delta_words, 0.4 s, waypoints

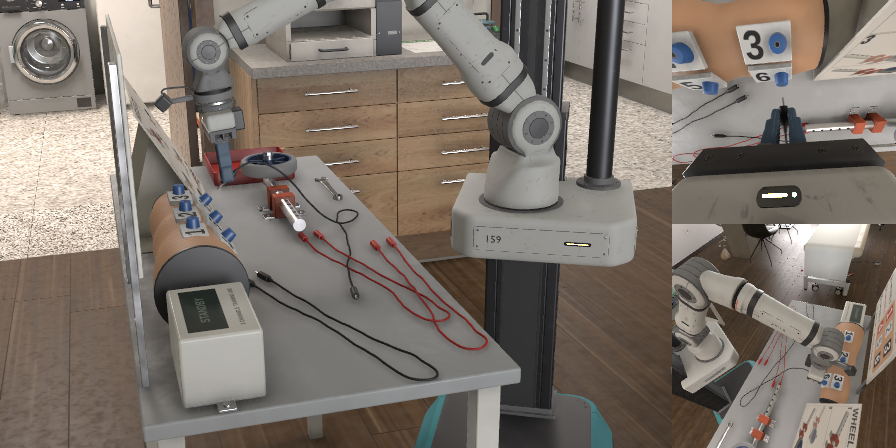R -207 461 1601, 10 99 3, -26 0 97, 11. Base. Camera 624, -1 33 94, 100 3 0

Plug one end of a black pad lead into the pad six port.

R left 12 down 9 near 3 tipnear 1 tipleft 1 close 11 B500500500
